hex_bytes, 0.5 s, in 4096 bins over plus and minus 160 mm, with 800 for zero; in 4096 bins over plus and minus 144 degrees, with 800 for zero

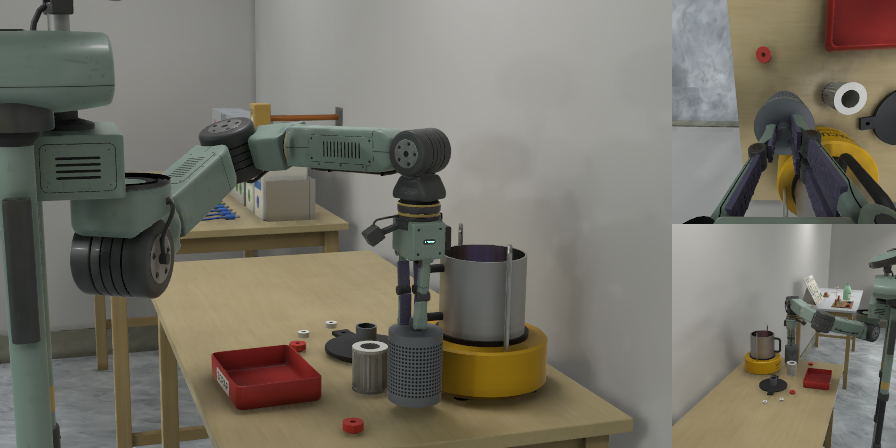R 122 403 1403, -1 100 0, -30 0 95, 18. Base. Camera 557, 0 19 98, 100 0 0

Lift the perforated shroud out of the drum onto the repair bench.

7FE7FF8FE800800800B1A800800800
